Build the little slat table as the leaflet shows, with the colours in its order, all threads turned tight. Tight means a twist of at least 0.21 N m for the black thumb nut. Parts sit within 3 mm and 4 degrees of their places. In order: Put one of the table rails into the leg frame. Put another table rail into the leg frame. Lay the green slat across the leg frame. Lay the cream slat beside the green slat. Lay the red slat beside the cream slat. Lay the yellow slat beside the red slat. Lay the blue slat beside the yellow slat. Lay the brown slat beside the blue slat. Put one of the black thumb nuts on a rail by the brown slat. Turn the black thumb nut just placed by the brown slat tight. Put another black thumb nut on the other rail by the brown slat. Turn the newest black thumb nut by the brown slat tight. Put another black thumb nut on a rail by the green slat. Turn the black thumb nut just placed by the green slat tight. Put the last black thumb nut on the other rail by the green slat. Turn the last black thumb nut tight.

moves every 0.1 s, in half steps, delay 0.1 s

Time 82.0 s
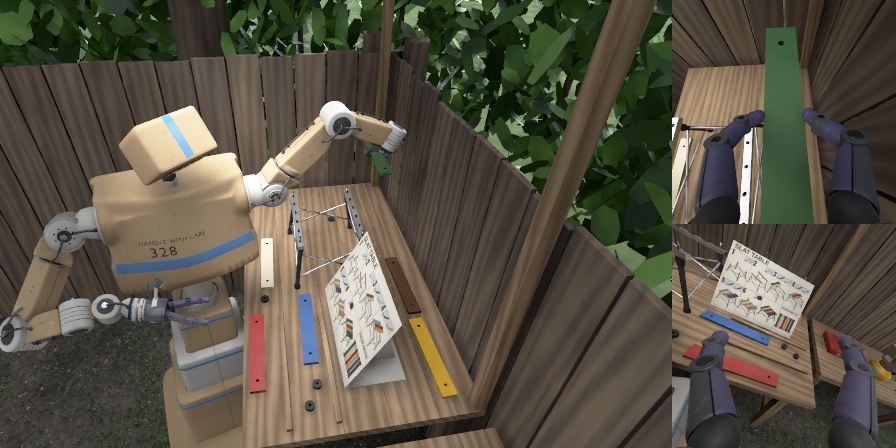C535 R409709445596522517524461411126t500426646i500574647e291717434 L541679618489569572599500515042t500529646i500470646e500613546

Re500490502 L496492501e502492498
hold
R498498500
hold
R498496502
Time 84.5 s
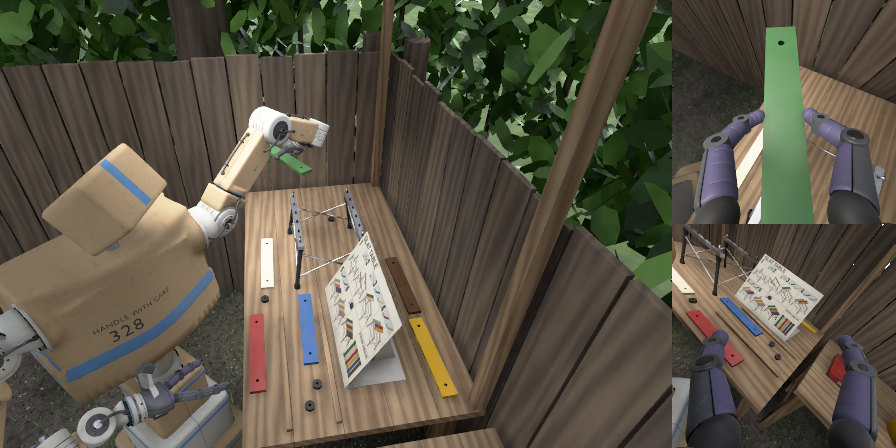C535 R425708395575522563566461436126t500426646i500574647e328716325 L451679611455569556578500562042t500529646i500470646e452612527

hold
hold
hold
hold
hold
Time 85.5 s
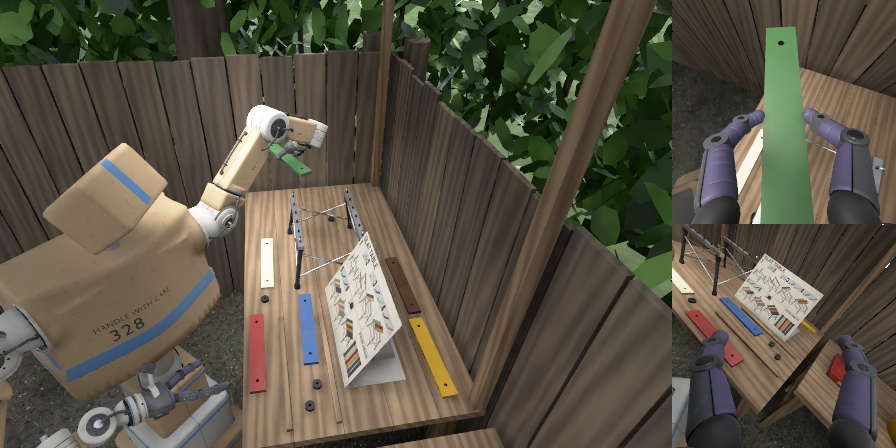C535 R425709394575522563566461435126t500426646i500574647e328716325 L455680612464569563587500550042t500529646i500470646e449610527

L549524525500554498500
L551530527500558498500
L547532526500562498500
L539530523500562498500
L529528522500562498500
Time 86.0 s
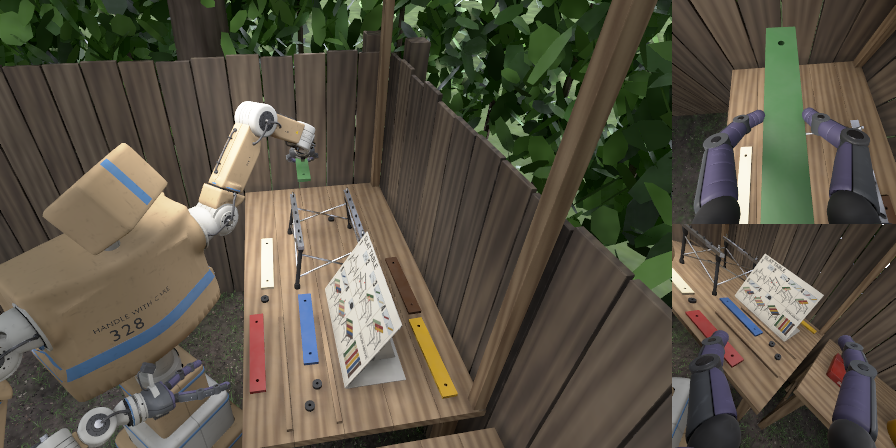C535 R425709394575522563566461435126t500426646i500574647e328716325 L469689619500569572600499501042t500529646i500470646e440609532

L526528520500562498500
L520528517500560498500
L516530514500562500500
L513530512502564500500
L513528510502562500500
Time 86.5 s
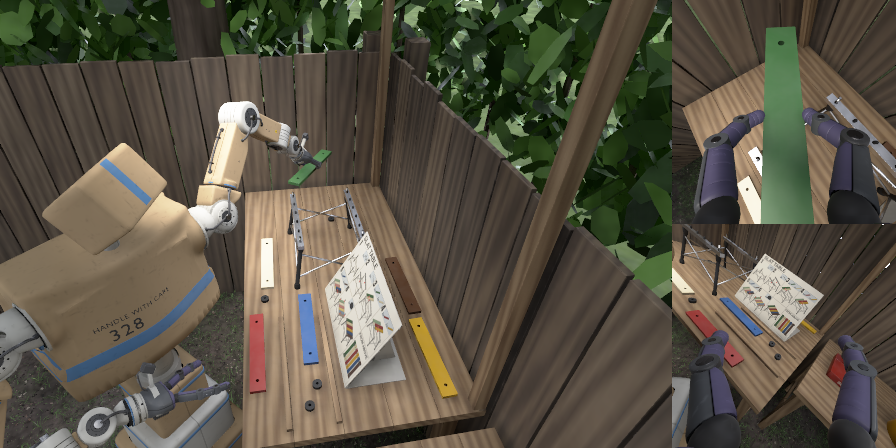C535 R425709394575522563566461435126t500426646i500574647e328716325 L476697623537569562586499449042t500529646i500470646e426613542

L511528508500562500500
L512528504500562500500
L512530500500562500500
L512530498502560500500
L513534496502556500500
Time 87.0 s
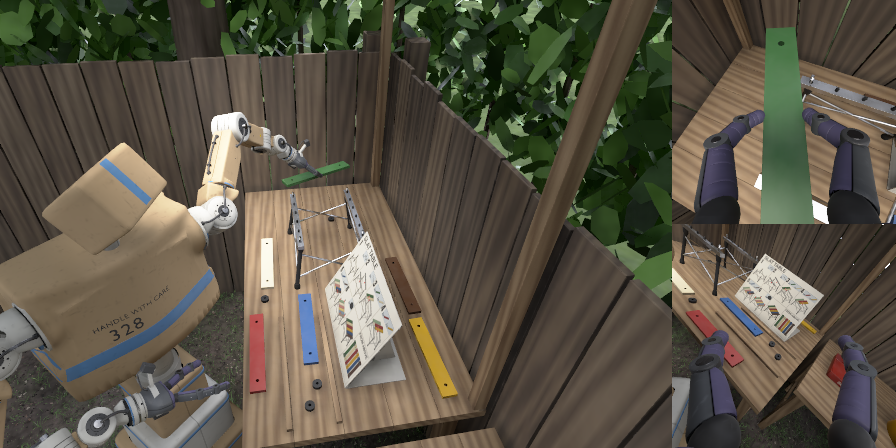C535 R425708394575522563566461435126t500426646i500574647e328716325 L481705623564569533546500411042t500529646i500470646e417629553

L511536493500550500500
L509538493500540500500
L507536495500528498500
L503526496500516498500
L501514496
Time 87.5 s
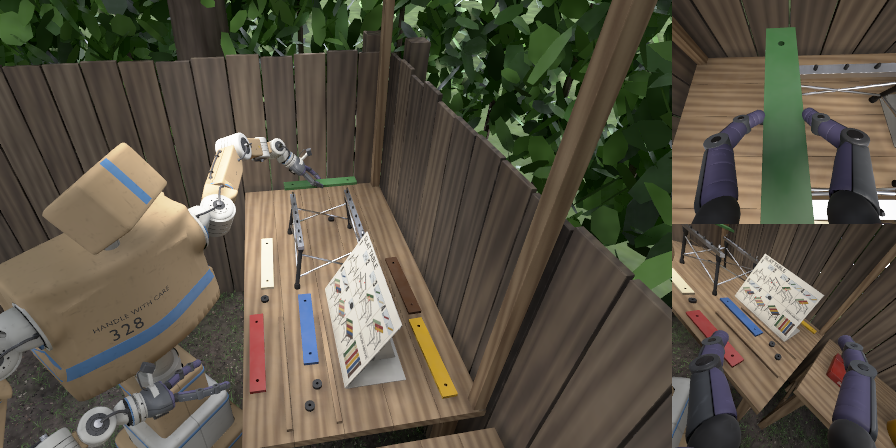C535 R425708394575522563566461435126t500426646i500574647e328716325 L484715621572569511516500401042t500529646i500470646e416649559

L496504497
hold
hold
hold
hold
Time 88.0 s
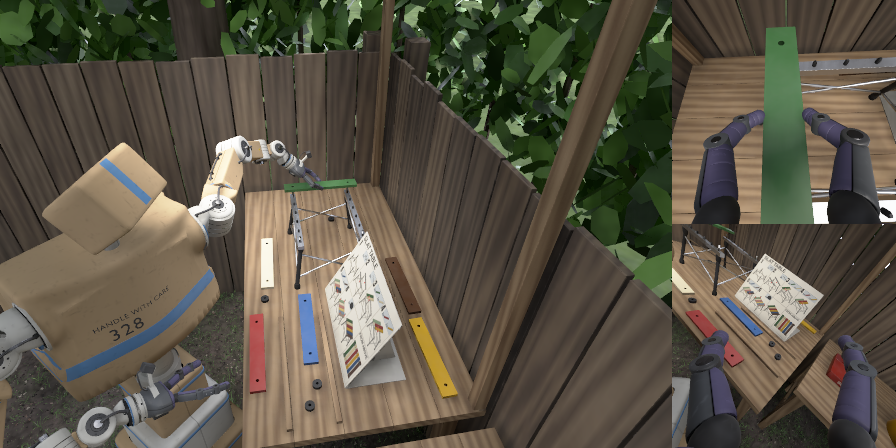C535 R425708394575522563566461435126t500426646i500574647e328716325 L483716621572569511516500401042t500529646i500470646e416649559

hold
hold
L500494498
hold
hold
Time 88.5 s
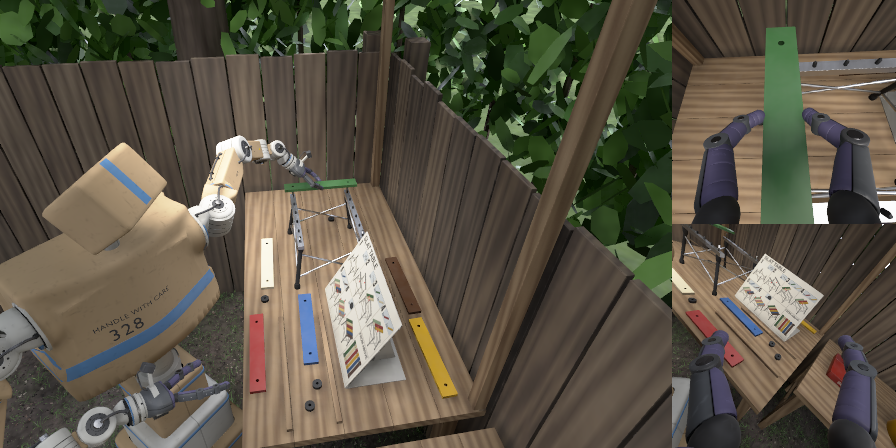C535 R425708394575522563566461435126t500426646i500574647e328716325 L484716621572569511516500401042t500529646i500470646e416649559

hold
L498498498
L499502496
L499506496
L496506497
L496506499
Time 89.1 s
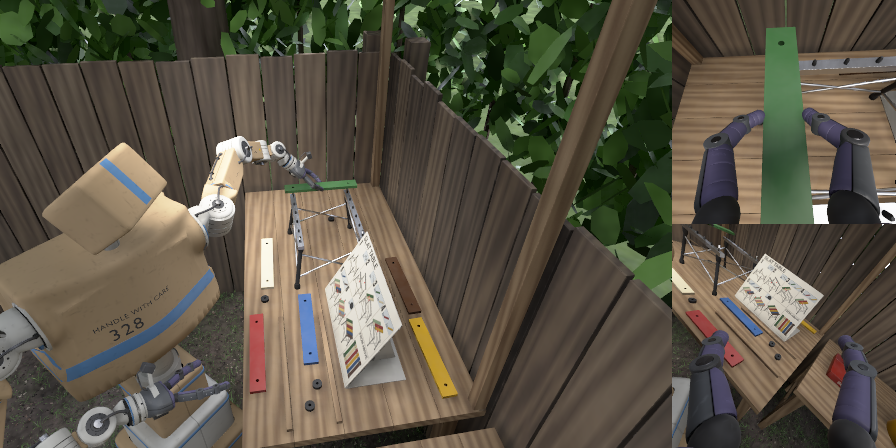C535 R425708394575522563566461435126t500426646i500574647e328716325 L484718621572569511516500401042t500529646i500470646e416650559

L496506499
L498506498
L498506498
L498506498
L498508498
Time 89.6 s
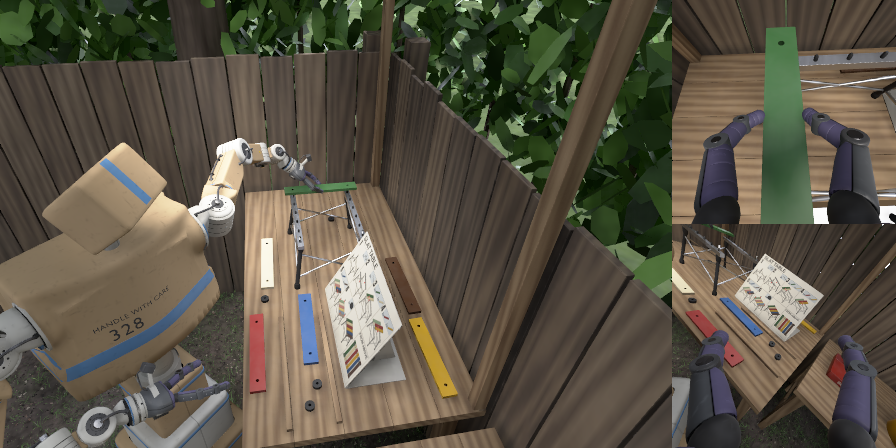C535 R425708394575522563566461435126t500426646i500574647e328716325 L483721621572569511516500401042t500529646i500470646e416652560

L498508498
L498506498
L498506500
L498508500
L498508498
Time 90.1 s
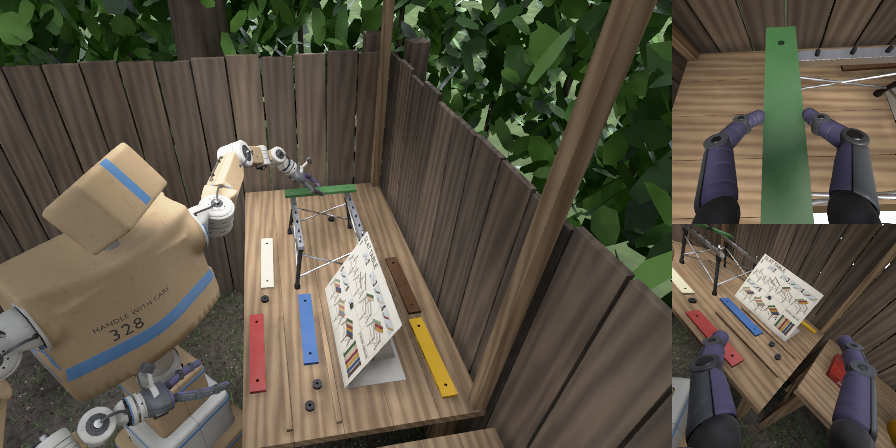C535 R425708394575522563566461435126t500426646i500574647e328716325 L483723621572569511516500401042t500529646i500470646e416654560

L498496498
hold
hold
hold
hold
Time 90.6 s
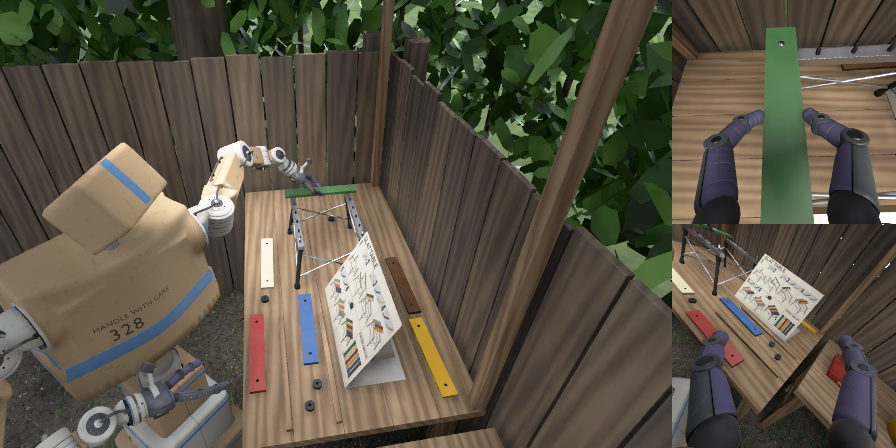C535 R425708394575522563566461435126t500426646i500574647e328716325 L483723621572569511516500401042t500529646i500470646e416654560

hold
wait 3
L496498497
L496500497
L498504498
L498504498
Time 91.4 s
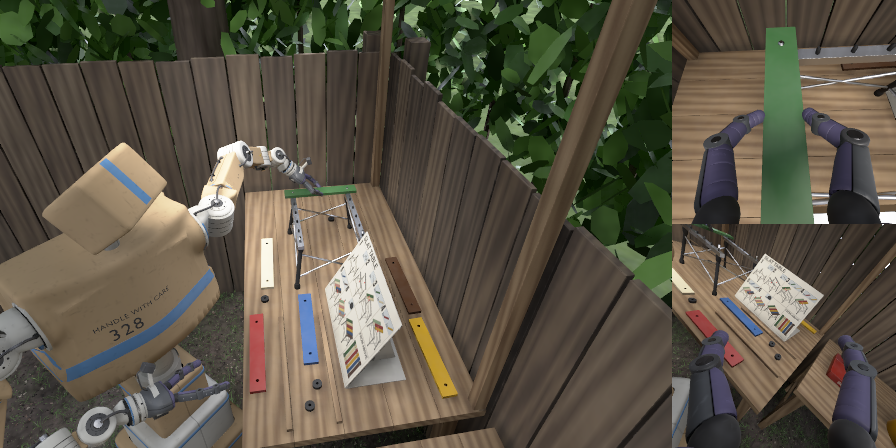C535 R425708394575522563566461435126t500426646i500574647e328716325 L483724621572569511516500401042t500529646i500470646e416655560

L498504498
L498504498
L498504498
hold
hold
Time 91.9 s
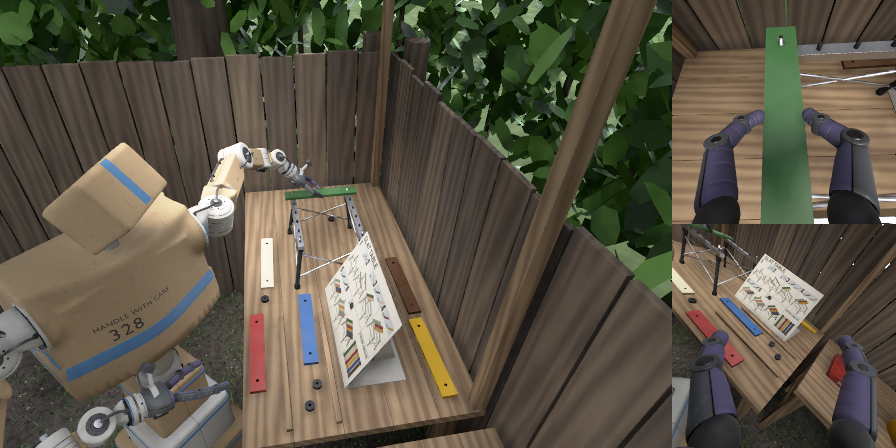C535 R425708394575522563566461435126t500426646i500574647e328716325 L483726621572569511516500401042t500529646i500470646e416656560

Li500519495
Lt500494498i500509498
Lt500501500i500499500
Lt500502500i500498500
Lt500504500i500496500
Lt500506500i500495500
hold
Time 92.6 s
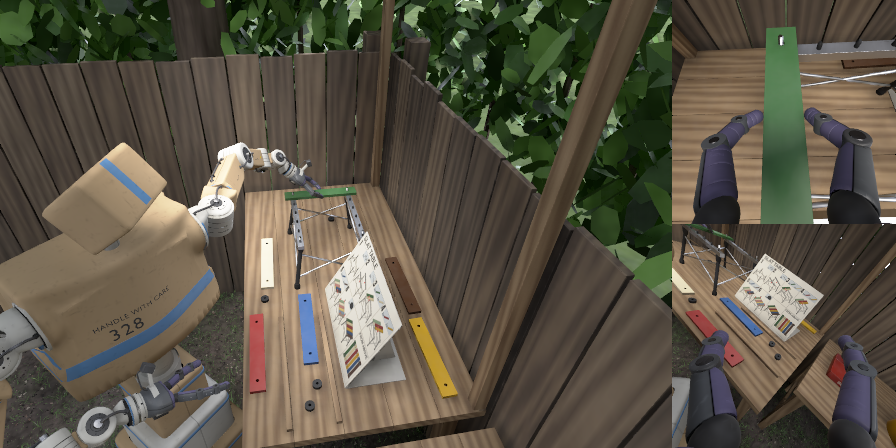C535 R425708394575522563566461435126t500426646i500574647e328716325 L483726621572569511516500401050t500533646i500467646e416656560

Lt500502500i500498500
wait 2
L498490498t500504500i500496500
L498482498
L498474498
L498470498
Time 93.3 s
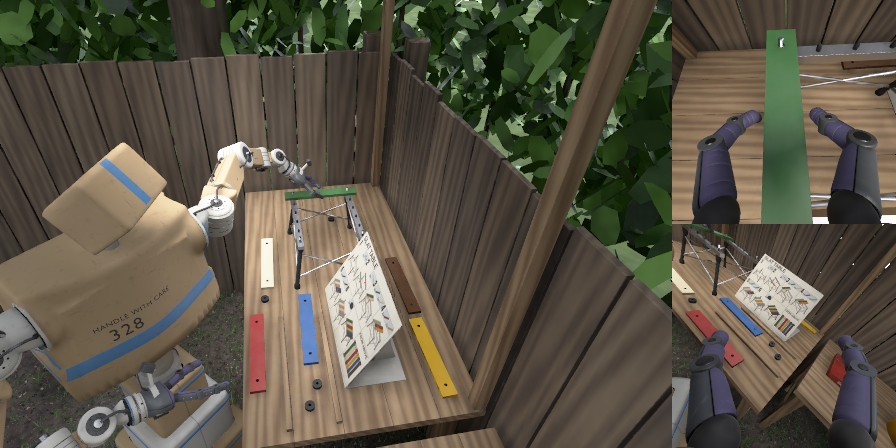C535 R425708394575522563566461435126t500426646i500574647e328716325 L483724621572569511516500401062t500540646i500461646e416654560

L496466497
L491464493
L476456481500494502500e478436487
L458448466499484506500
L438450449498470514500
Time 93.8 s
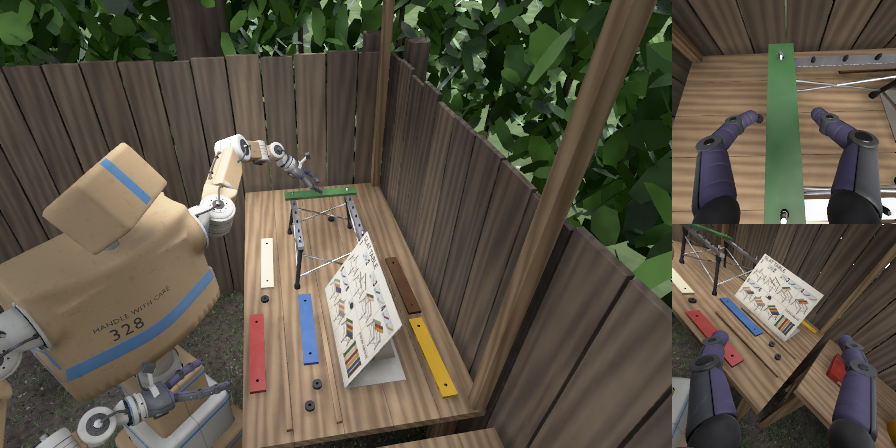C535 R425708395575522563566461435126t500426646i500574647e328716325 L480715619570570514519500402063t500540646i500461646e412639557

L425462440497460522500
L419480439496454530500e540378429
L420496445498452534500e578406428
L421510453499450536500e610436434
L423522460503448535500e629468440
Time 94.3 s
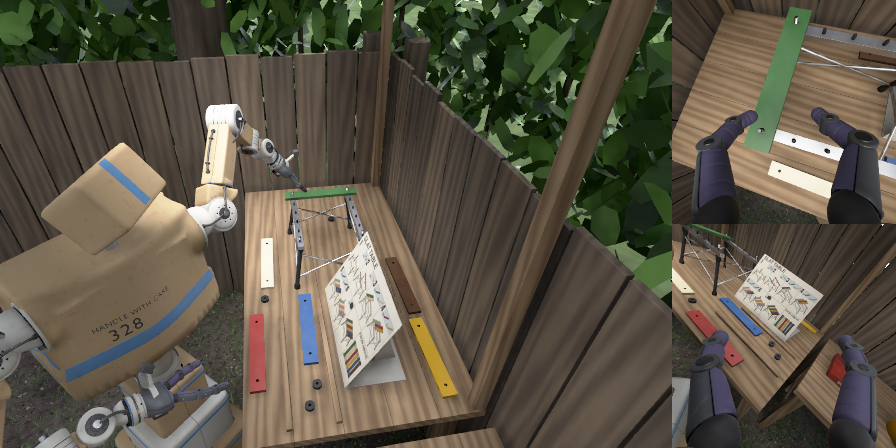C535 R425709394575522563566461435126t500426646i500574647e329716326 L460710606543583536554508416063t500540646i500461646e426611539

L424534468508448527500e617496457
L423546472514448520500e590516476
L427558470517448510500
L432570463520448503500
L445576456521452493500
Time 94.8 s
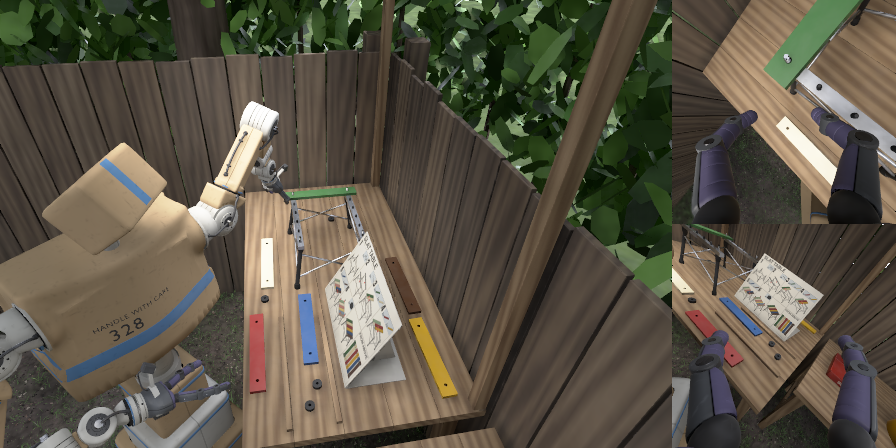C535 R425709394575522563566461435126t500426646i500574647e328716326 L440722598506583556583527452063t500540646i500461646e448616534

L458582450520456483500
L469586441519460476500
L478584437518464474500
L484584435514468474500
L490584436511470475500
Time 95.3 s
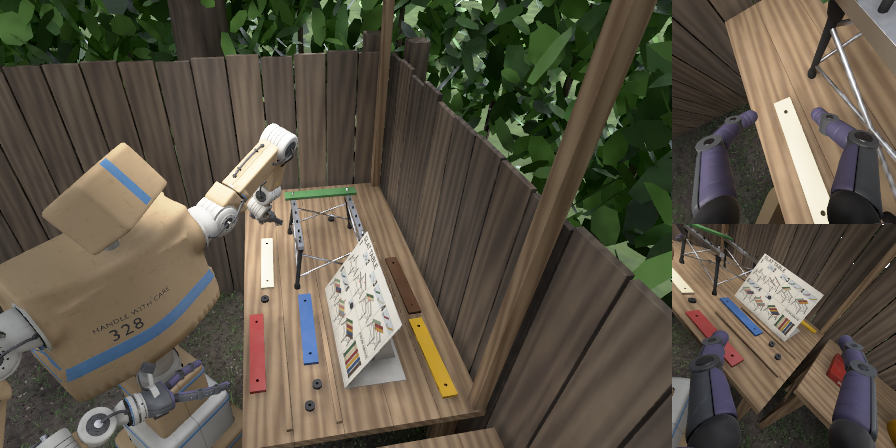C535 R425709394575522563566461435126t500426646i500574647e328716326 L431744584496573568598516489063t500540646i500461646e458642544

L495582443509474477500
L502576452509476481500
L501566464506480489500
L499554476505484495500
L498538488503490496500
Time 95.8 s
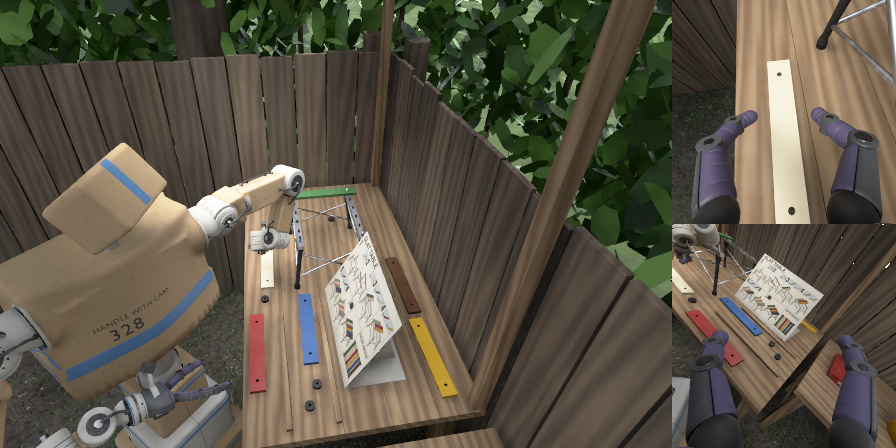C535 R425709394575522563566461435126t500426646i500574647e328716326 L431764571492570571600501510063t500540646i500461646e459673545

L499522496
L496510499
hold
hold
hold
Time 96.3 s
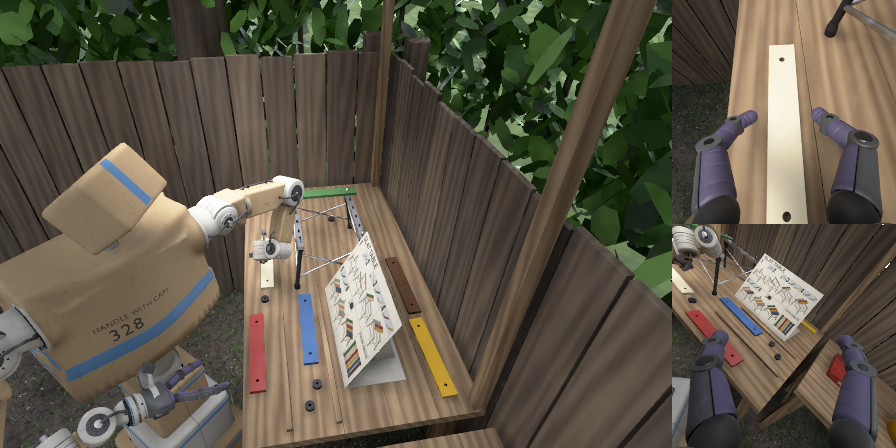C535 R425709394575522563566461435126t500426646i500574647e328716326 L431769570491570571599500513063t500540646i500461646e458676544

hold
hold
L498498502
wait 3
L498510502
L496526501502500500500
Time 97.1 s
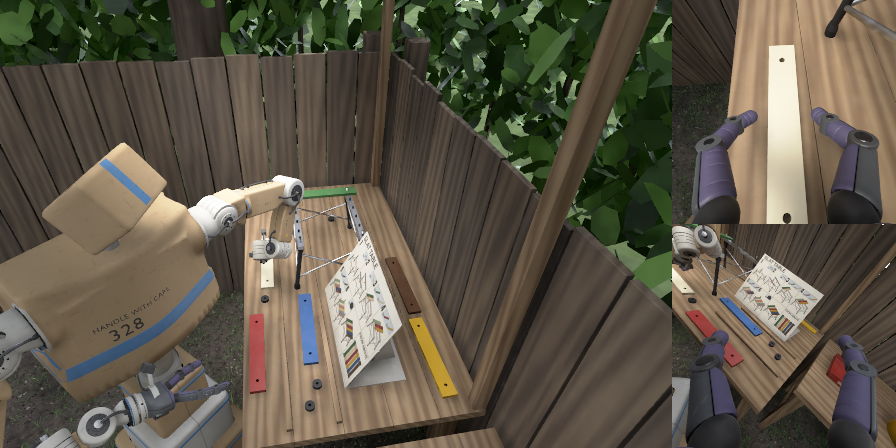C535 R425709394575522563566461435126t500426646i500574647e328716326 L431770570491570571599500513063t500540646i500461646e458677544

L496534499
L498532500
L498524500
L496516499
hold
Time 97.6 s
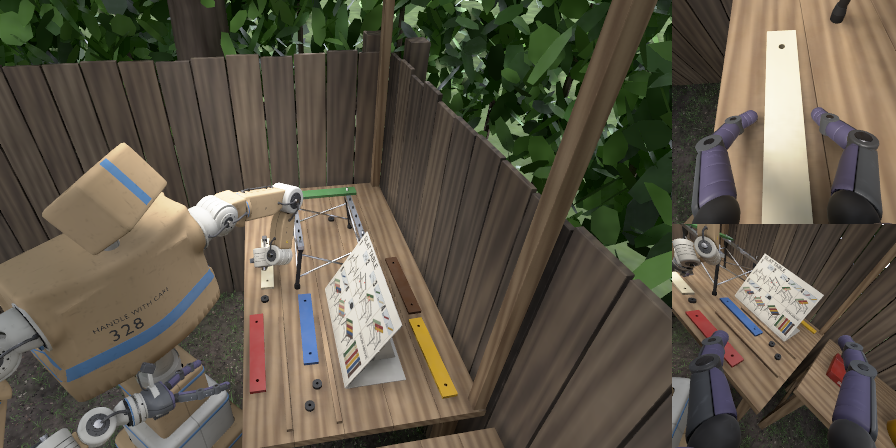C535 R425709394575522563566461435126t500426646i500574647e328716326 L430777571491569572599500513063t500540646i500461646e457683543

hold
hold
Lt500495500i500505500
hold
Lt500495500i500505500
Lt500495500i500505500
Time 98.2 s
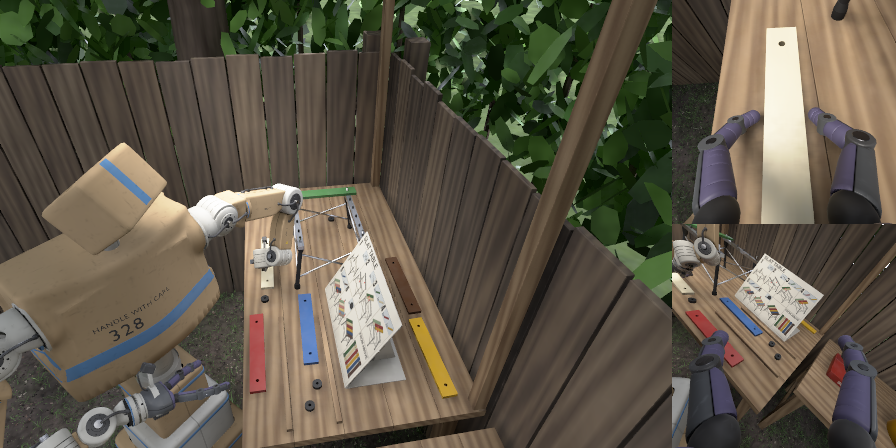C535 R425709394575522563566461435126t500426646i500574647e328716326 L430778571491569572599500513054t500536646i500465646e457684543

Lt500495500i500505500
Lt500495500i500505500
Lt500495500i500505500
Lt500499500i500501500
Lt500495498i500509498
Lt500490497i500517496
Lt500486496i500520494
hold
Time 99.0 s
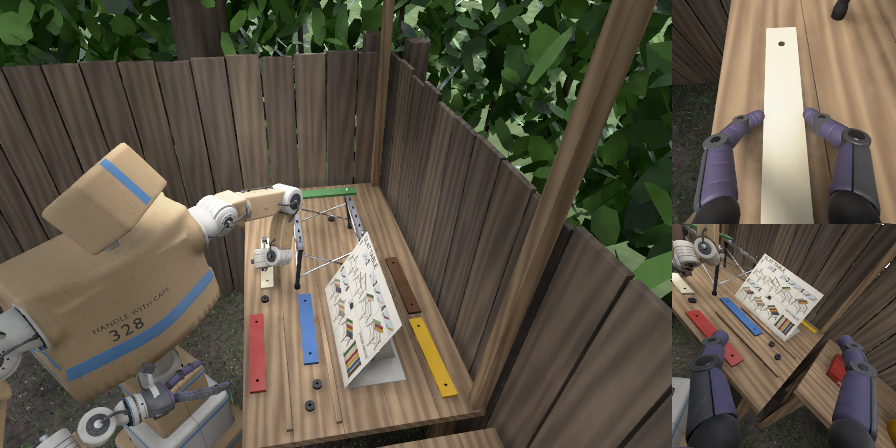C535 R425709394575522563566461435126t500426646i500574647e328716326 L430778571491569572599500513043t500530646i500471646e457684543

Lt500486497i500520495
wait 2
L498486500
L498470502
L499452504
L497436508
L496416516
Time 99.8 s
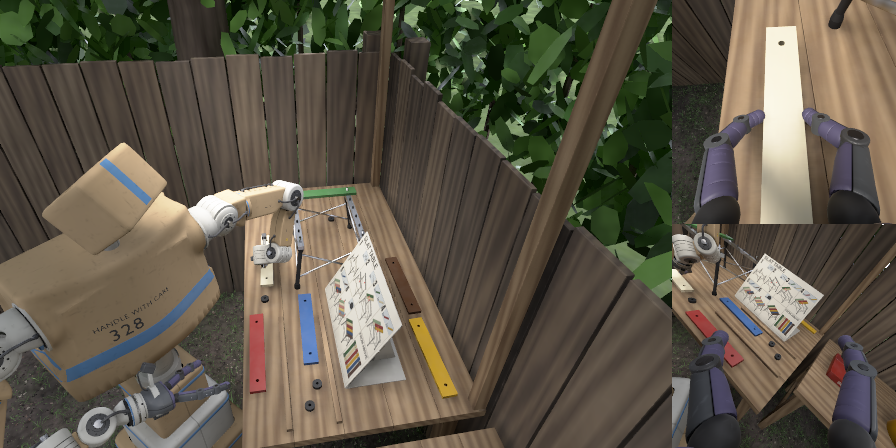C535 R425709394575522563566461435126t500426646i500574647e328716326 L430771571491569572599500513042t500529646i500470646e458676544

L497398524
L498394532
L499394538e492356497
L502398543e478352487
L504400547500502500500e462354479
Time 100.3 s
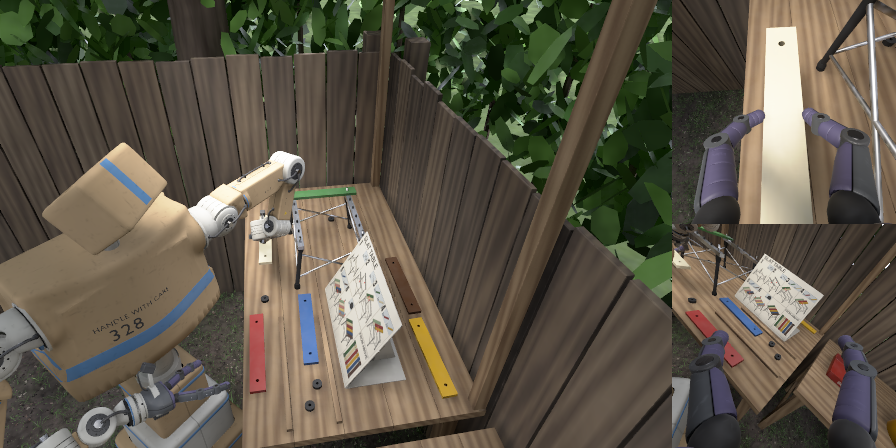C535 R425709394575522563566461435126t500426646i500574647e328716326 L431746579491569572599500513042t500529646i500470646e457644545

L511400552500510500500e445358471
L517406553498520500500
L526418550498524500500
L532430545498526500500
L541444538498528502500
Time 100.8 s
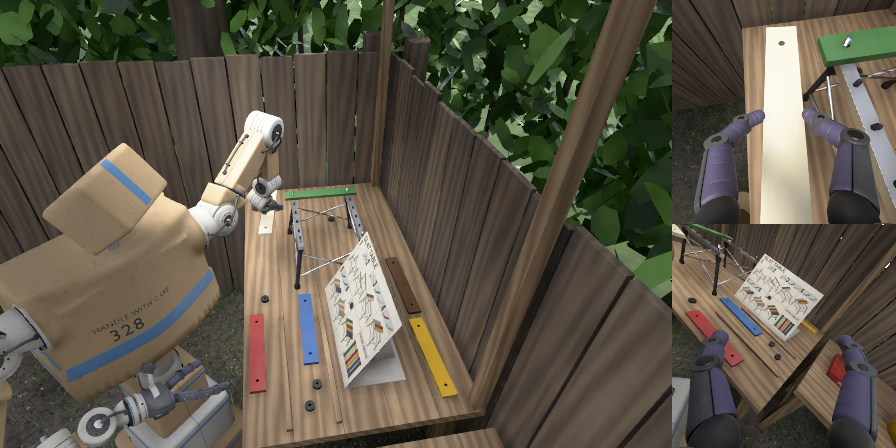C535 R425708394575522563566461435126t500426646i500574647e328716325 L436723591500570572600500500042t500529646i500470646e441615538

L552452535498532500500e456462482
L563462530498542500500e476478487
L571470528498552498500e488490496
L573476526500558498500e499504506
L572482524500562498500e508518515
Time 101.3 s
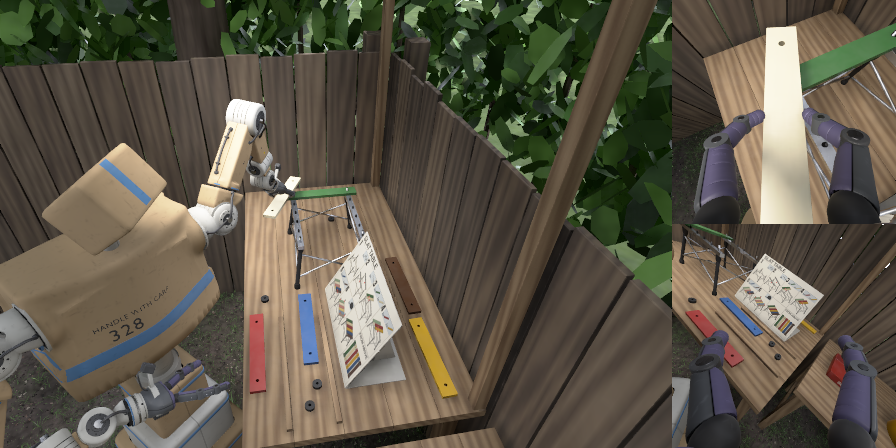C535 R425708394575522563566461435126t500426646i500574647e328716326 L452714600525571566593500464042t500529646i500470647e435610535

L568488519500564498500e496526528
L566490517500566498500
L564494517502564498500
L562498516502562498500
L561504514502562498500e469558548
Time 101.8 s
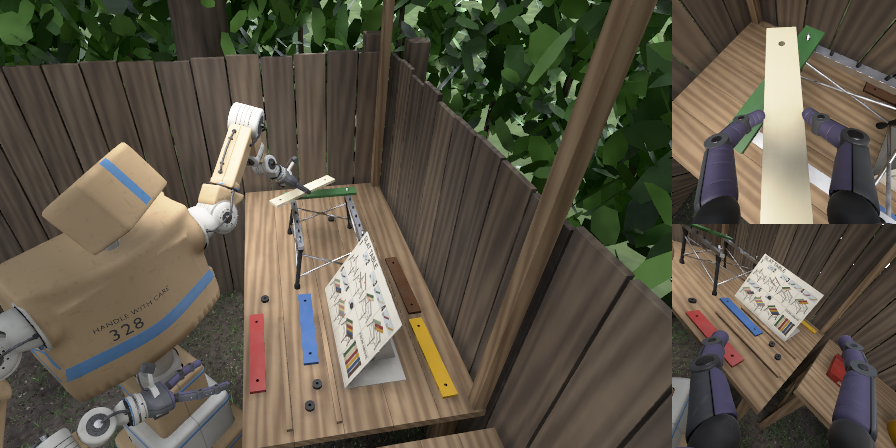C535 R425708394575522563566461435126t500426646i500574647e328715326 L471712604557571542560500420042t500529646i500470647e432618544

L559510514502560498500e469570550
L549518512500552498500e467574548
L539522509500542498500e468572542
L524520505502524498500e472552529
L510516501502510498500
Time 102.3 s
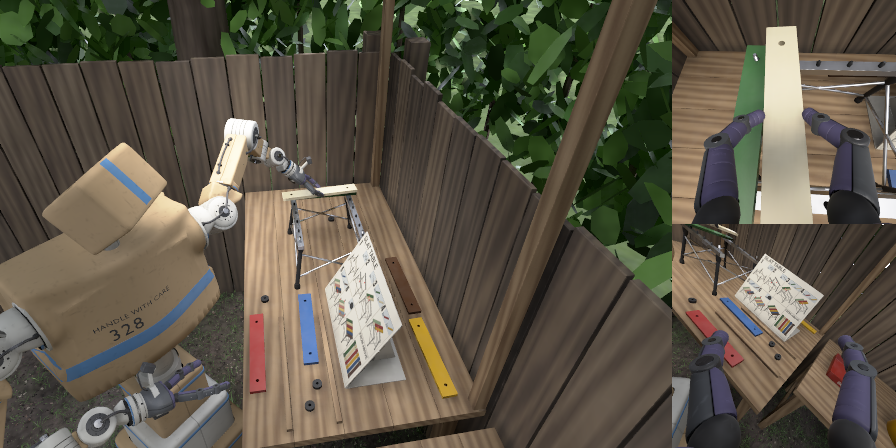C535 R425708394575522563566461435126t500426646i500574647e328715326 L485716606571570512517499402042t500529646i500470647e424635555

L500508500
L498504498
L498500500
hold
hold
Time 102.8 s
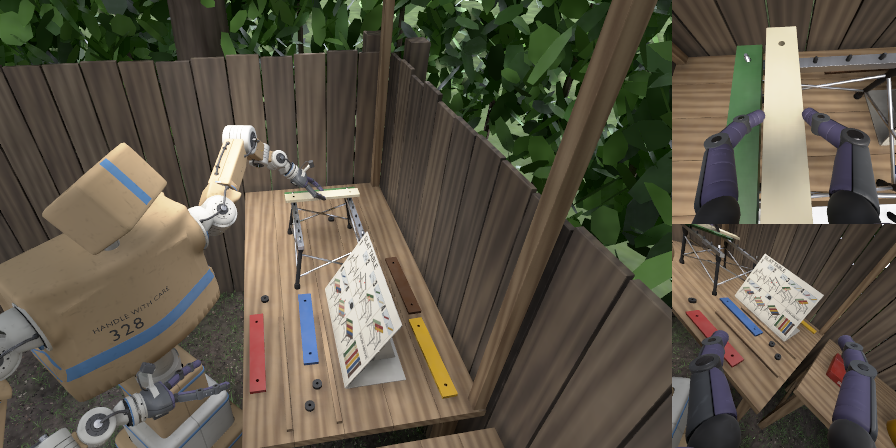C535 R425708394575522563566461435126t500426646i500574647e328716325 L486719607571569511515500401042t500529646i500470647e423637556

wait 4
L498496498
hold
hold
L498496498
hold
hold
L498500498
L498504498
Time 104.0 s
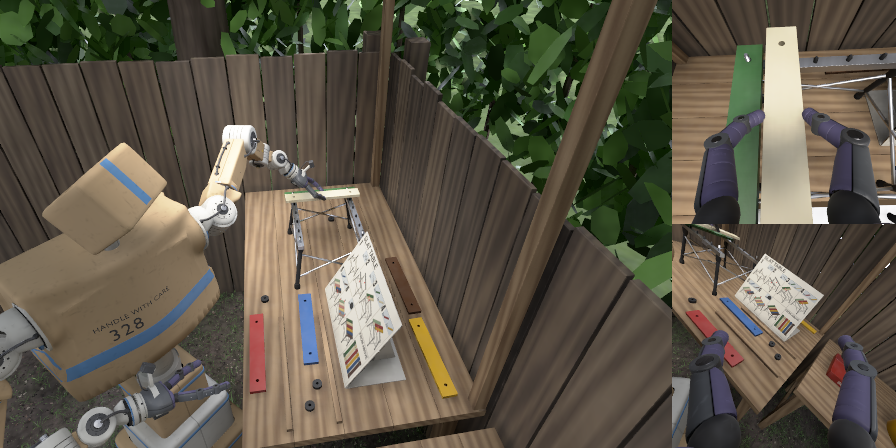C535 R425708394575522563566461435126t500426646i500574647e328716325 L486719606571569511515500401042t500529646i500470647e423637556

L498506498500500502500
L498506498
L498506498
L498506498500498500500
L498506498
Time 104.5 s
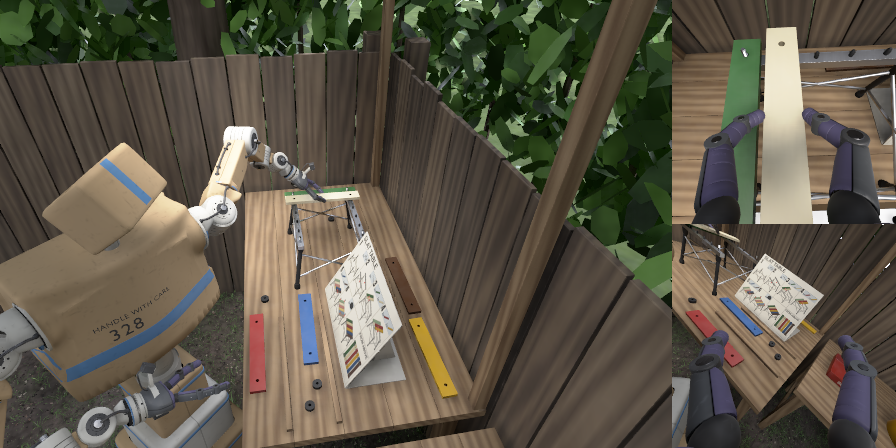C535 R425708394575522563566461435126t500426646i500574647e328716325 L486722606571570511516500401042t500529646i500470647e424638556

L498504498
L498504498e489508505
L498502500e483506504
Le490504503
hold
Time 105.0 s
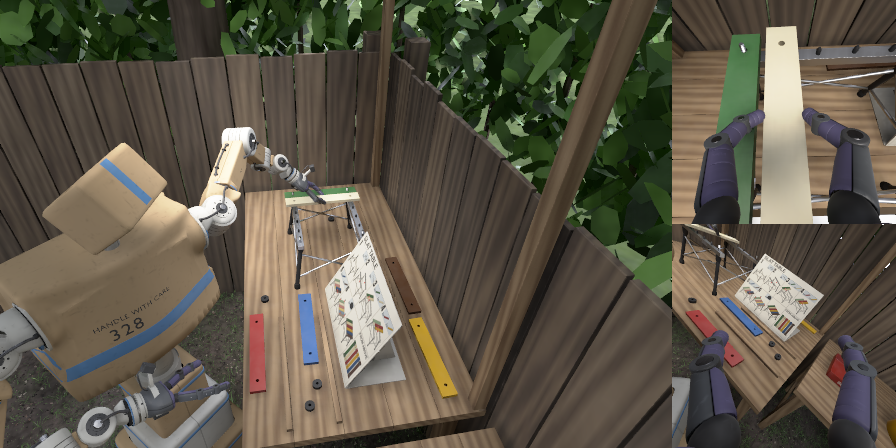C535 R425708394575522563566461435126t500426646i500574647e328716325 L486724606571570511516500401042t500529646i500470647e422639557

L498498498
hold
Lt500490498i500516496
Lt500497499i500506499
Lt500501500i500499500
